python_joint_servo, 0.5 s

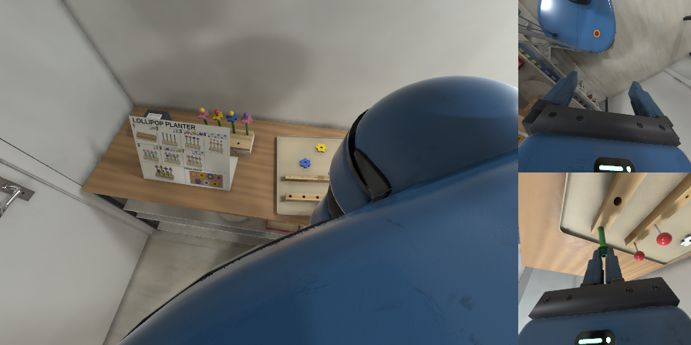R joints 91 -3 109 1 -82 -2, 77 -643 107, 1 -42 -91, 100 2 0, 11. L joints 0 -52 143 0 -92 0, 137 215 114, 0 0 -100, 0 100 0, 94. Torso joints 755. Base. Camera 84 -39 864, 41 -29 -87, -58 -82 0
right.servo_j([1.585, -0.052, 1.910, 0.016, -1.423, -0.034])
right.gripper.move(0.011)
left.servo_j([-0.007, -0.900, 2.500, 0.001, -1.601, 0.006])
left.gripper.move(0.094)
torso.move(0.755)
base.move(0.000, 0.000, 0.000)

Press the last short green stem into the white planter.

right.servo_j([1.524, -0.046, 2.099, 0.024, -1.617, -0.049])
right.gripper.move(0.000)
left.servo_j([-0.001, -0.899, 2.499, 0.001, -1.602, 0.000])
